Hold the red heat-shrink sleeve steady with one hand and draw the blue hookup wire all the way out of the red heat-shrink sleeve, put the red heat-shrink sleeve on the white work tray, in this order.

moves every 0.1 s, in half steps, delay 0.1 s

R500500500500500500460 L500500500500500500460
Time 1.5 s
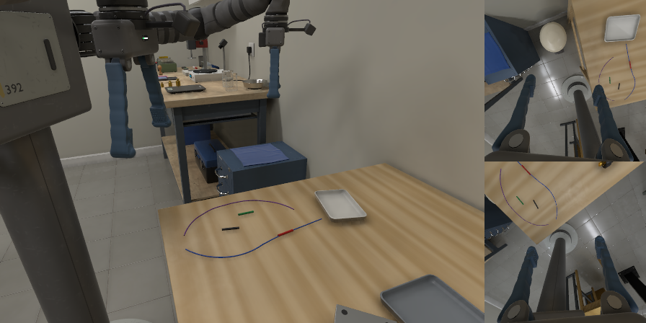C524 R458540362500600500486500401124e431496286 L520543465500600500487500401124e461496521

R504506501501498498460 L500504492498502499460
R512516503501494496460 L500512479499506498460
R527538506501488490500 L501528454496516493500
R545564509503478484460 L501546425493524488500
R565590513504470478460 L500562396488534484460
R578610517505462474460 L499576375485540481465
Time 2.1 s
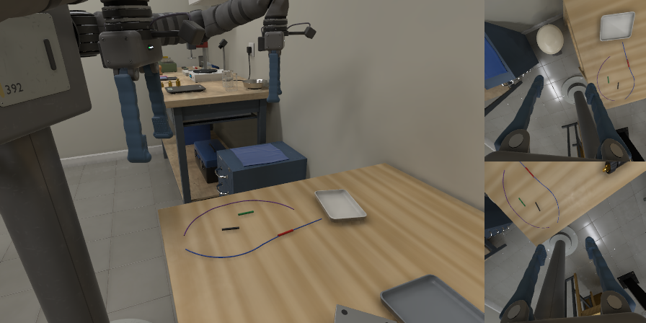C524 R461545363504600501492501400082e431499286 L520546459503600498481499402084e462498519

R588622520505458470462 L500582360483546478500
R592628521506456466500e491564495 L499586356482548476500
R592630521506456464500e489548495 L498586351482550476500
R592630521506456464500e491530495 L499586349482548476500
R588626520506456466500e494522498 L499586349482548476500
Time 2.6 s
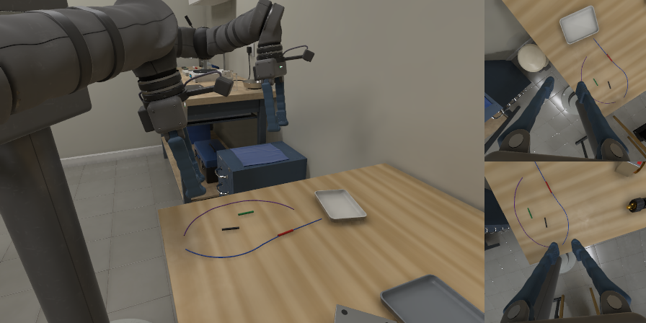C524 R478568366521598507519503402028e430510285 L520562434514598486453494412049e466512511

R582616520507460469500e499516502 L499588349482548476500
R568594516505466474500e501514504 L497588349480550475500
R551570511506474481500e501516504 L497588349480550475500
R533544508504484487500 L497584355482548476500
L498578366484544477500
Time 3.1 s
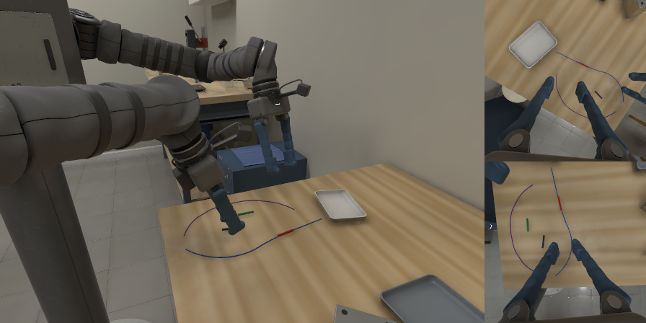C524 R493589370535592517543501410028e431514286 L520579405521593470426494433049e469529498

L498566387485536479500
L498550416488526484500
L499532446493516489500
hold
hold
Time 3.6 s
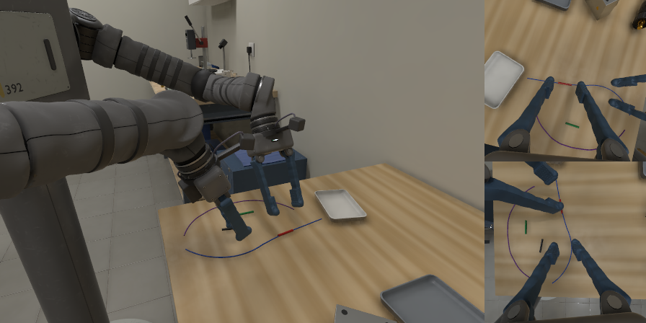C524 R495592370537591520546500411028e430515286 L520591384523587457412499452049e467541486

L501502496499502498500
L500502500
hold
hold
L500506500
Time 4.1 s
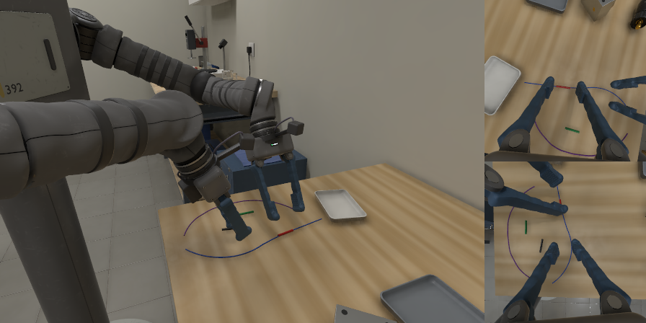C524 R495591370537591520546500411028e430515286 L520592382523587456411500454049e467542486

L502514501
L502530501
L502548499
L501554498
L500550500
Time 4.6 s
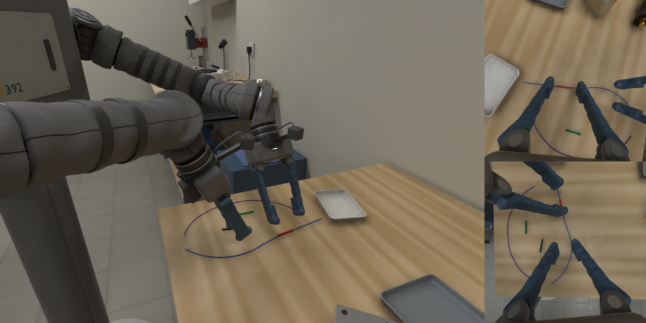C524 R495591370537591520546500411028e430515286 L520595382523587456411500454049e466544485

L500536500
L500526500
L500518500
hold
hold
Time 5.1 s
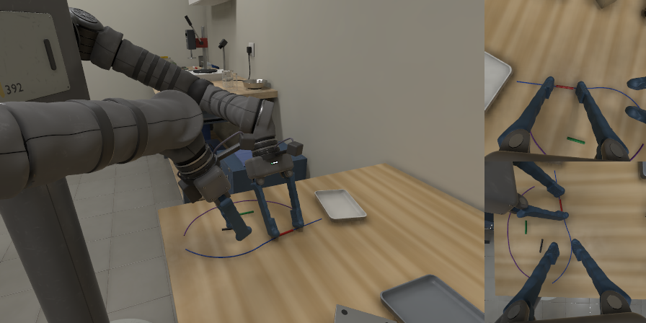C524 R495591370537591520546500411028e430515286 L520603382523587456411500454049e465547484

L500502500500500500483
hold
hold
hold
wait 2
L500500500
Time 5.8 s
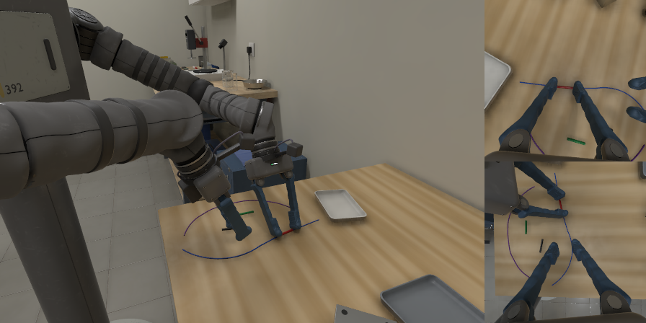C524 R495591370537591520546500411028e430515286 L520603382523587456411500454034e464547484

L500490500
L500478500
L501456498
L501442498
L500442500
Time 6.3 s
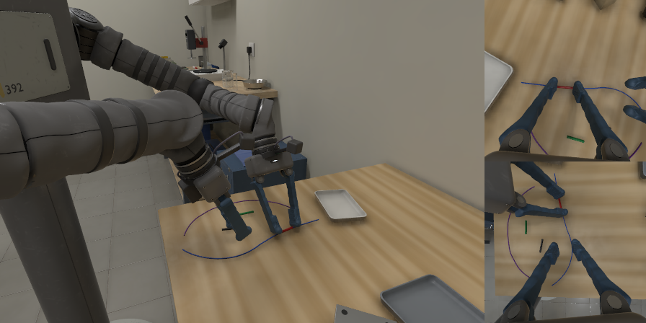C524 R495591370537591520546500411028e430515286 L520600382523587456411500454034e465546485

L500452500
hold
hold
L500494500
hold
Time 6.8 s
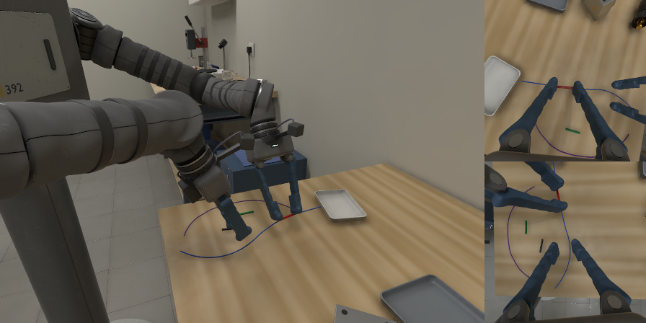C524 R495591370537591520546500411028e430515286 L520592382523587456411500454034e467543485

hold
hold
R504510499500496500500
R511520497500492500500e505496504
R521540498500488500500e511498512
R530552498500486500500e516496517
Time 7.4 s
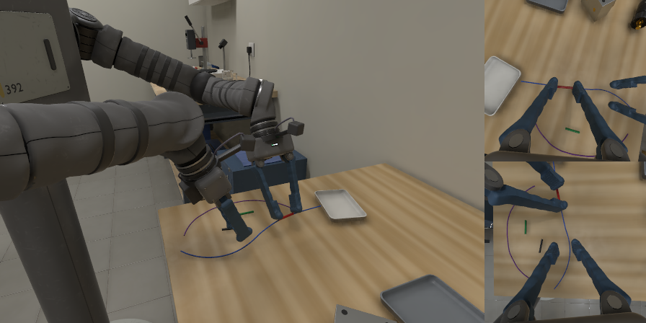C524 R495593370537591520548500412028e430515286 L520592382523587456411500454033e467542485

R529554502500488500500e519498520
R522544502e517498520
R513528504
R506514502
hold
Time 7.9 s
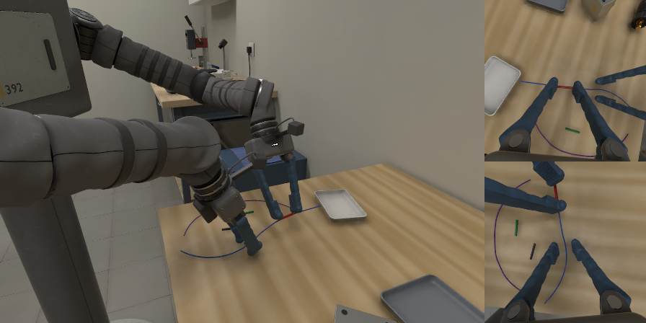C524 R500601371535591523553500415028e434515290 L520592382523587456411500454033e467542485

R501502498500500500472
hold
hold
R500500500
hold
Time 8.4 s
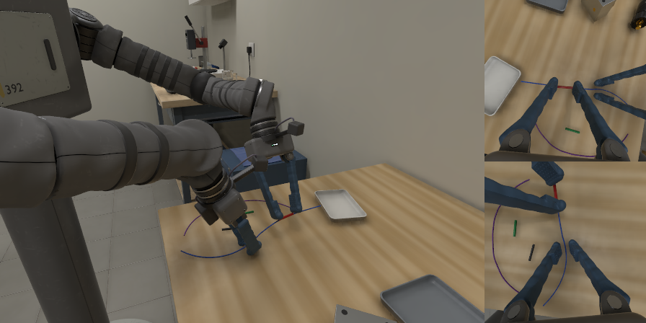C524 R500602371536591523553500415004e434515290 L520592382523587456411500454033e467542485

hold
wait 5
R498502499497502503500 L500506500
R494502500495502509500 L500512500
R488506499488506519500 L500526500
R484508499483508528500 L500536500
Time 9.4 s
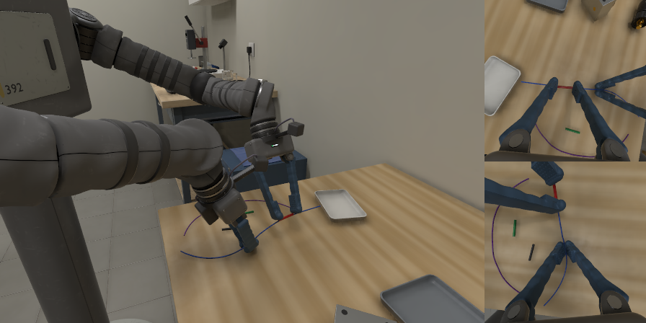C524 R500602370534591522553500415000e434514291 L520592382523587456411500454032e467543485

R479510500479510536500 L500546500
R477510500479510537500 L500548500
R480506498482508532500 L500542500
R484504499486506525500 L500530500500500500512
L500518500
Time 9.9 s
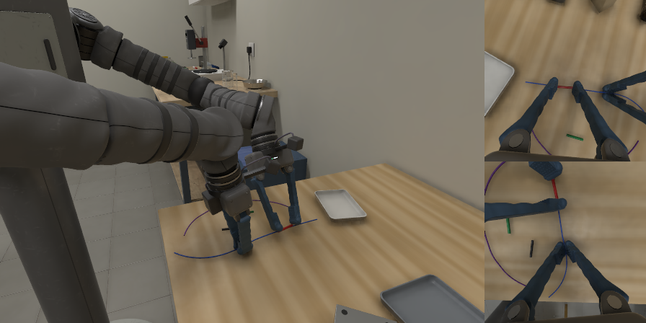C524 R496604370516598509548500412000e442510300 L520600382523587456411500454032e465546485

hold
hold
hold
hold
hold
